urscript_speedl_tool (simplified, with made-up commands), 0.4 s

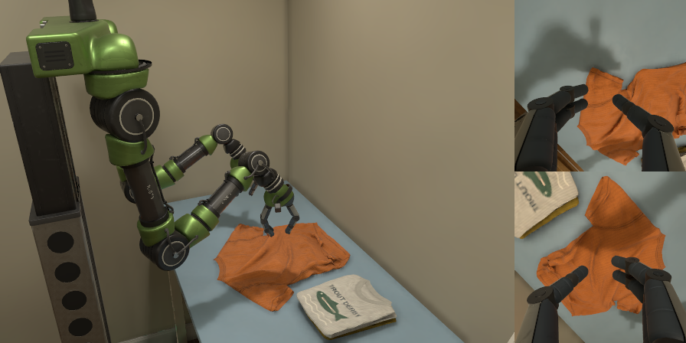R 46 717 1209, 0 100 0, -100 0 -1, 34, tips 0 -26 146, 12 24 147, -12 25 147. L -74 733 1521, 0 100 0, 99 0 -16, 34, tips 0 26 145, 12 -25 147, -12 -25 146. Base. Camera 1693, -1 39 92, 100 3 0

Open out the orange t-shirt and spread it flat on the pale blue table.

right: speedl(in_tool([0.003, -0.002, 0.001, 0.00, 0.00, 0.00]), a=5)
right: rq_move(188)
right: set_thumb([0.000, 0.000, 0.000])
right: set_index([0.000, 0.000, 0.000])
right: set_middle([0.000, 0.000, 0.000])
left: speedl(in_tool([-0.003, 0.003, 0.001, 0.00, 0.01, 0.00]), a=5)
left: rq_move(185)
left: set_thumb([0.000, 0.000, 0.000])
left: set_index([0.000, 0.000, 0.000])
left: set_middle([0.000, 0.000, 0.000])
set_base([-0.171, -0.153, 0.005])
